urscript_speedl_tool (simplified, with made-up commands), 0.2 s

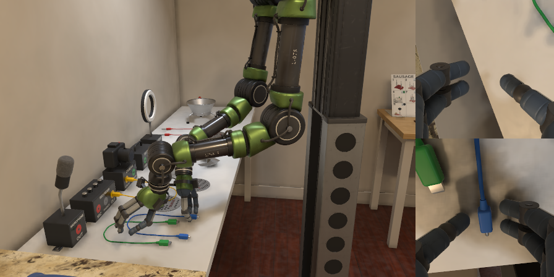R -79 633 1071, 13 99 1, 20 -4 98, 30, tips 0 -24 145, 12 23 146, -12 23 147. L -248 551 863, -67 71 -22, 53 66 53, 31, tips 0 25 146, 12 -24 146, -12 -23 146. Base. Camera 653, -1 32 95, 100 3 0

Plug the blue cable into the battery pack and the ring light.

right: speedl(in_tool([0.000, -0.001, 0.004, 0.00, 0.00, 0.00]), a=5)
right: rq_move(196)
right: set_thumb([0.000, 0.010, 0.000])
right: set_index([0.000, -0.008, 0.000])
right: set_middle([0.000, -0.010, 0.000])
left: speedl(in_tool([0.000, 0.000, 0.000, 0.00, 0.00, 0.00]), a=5)
left: rq_move(191)
left: set_thumb([0.000, 0.000, 0.000])
left: set_index([0.000, 0.000, 0.000])
left: set_middle([0.000, 0.000, 0.000])
set_base([0.000, 0.000, 0.00])
